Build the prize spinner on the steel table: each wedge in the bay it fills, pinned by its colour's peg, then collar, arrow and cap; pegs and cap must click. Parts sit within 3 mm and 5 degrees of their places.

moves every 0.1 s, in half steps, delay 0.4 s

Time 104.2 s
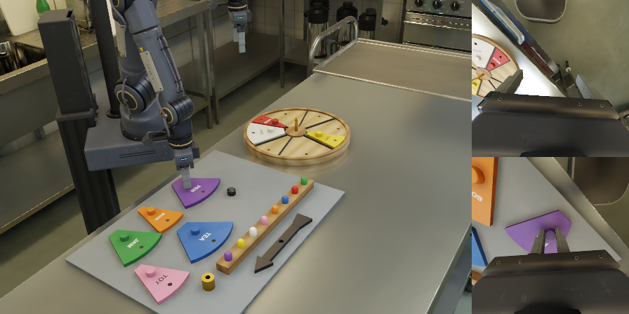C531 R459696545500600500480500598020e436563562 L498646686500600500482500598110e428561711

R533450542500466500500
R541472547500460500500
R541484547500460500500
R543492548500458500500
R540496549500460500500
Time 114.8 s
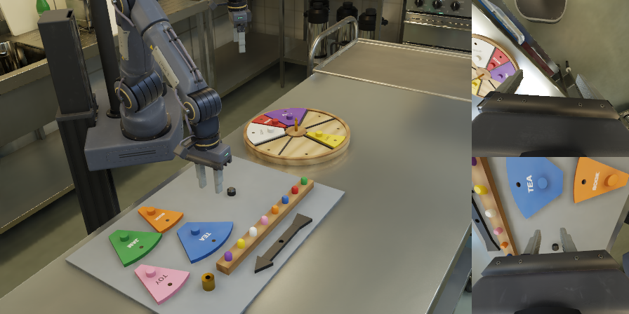C531 R477679509500600501418500557038e442568554 L498646686500600500482500598110e428561711

R489528485
R494516498
R497508503
R499502502
hold
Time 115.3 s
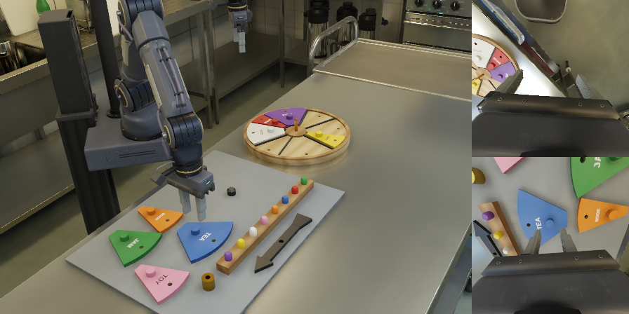C531 R469686494500600501421500562038e446574545 L498646686500600500482500598110e428561711

hold
hold
hold
R497496503
hold
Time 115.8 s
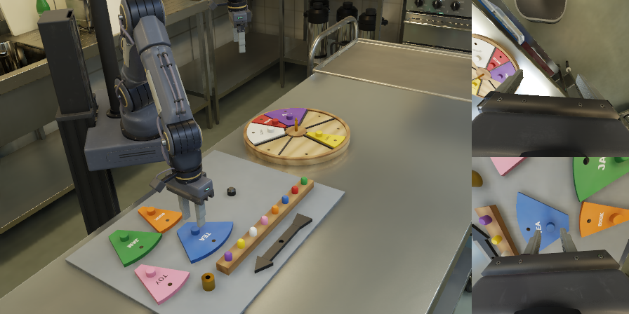C531 R469688494500600500421500562038e446574545 L498646686500600500482500598110e428561711

R498498504
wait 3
R497510501
R496522500
R496526500
R497524501
